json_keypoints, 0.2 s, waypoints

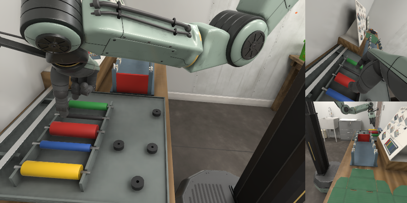R 670 126 992, 20 -2 -98, -3 -100 1, 33, tips 19 20 148, 20 92 150, 8 53 90, -14 49 79. Base. Camera 485 516 1268, -4 -83 -55, -100 0 8
{"arm": {"points": [646.3, 128.4, 1109.5, 671.0, 152.8, 991.6, 669.3, 99.8, 992.2], "thumb": [19.3, 19.9, 148.4], "index": [19.5, 91.7, 149.8], "middle": [8.3, 52.5, 89.7], "ring": [-13.6, 48.5, 79.4]}, "base": [0.0, 0.0, 0.000]}

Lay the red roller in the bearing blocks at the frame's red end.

{"arm": {"points": [646.8, 125.8, 1104.9, 671.6, 152.1, 987.3, 669.9, 98.7, 987.2], "thumb": [19.5, 20.1, 148.4], "index": [19.1, 91.7, 149.7], "middle": [8.3, 52.6, 89.0], "ring": [-13.6, 48.5, 79.5]}}
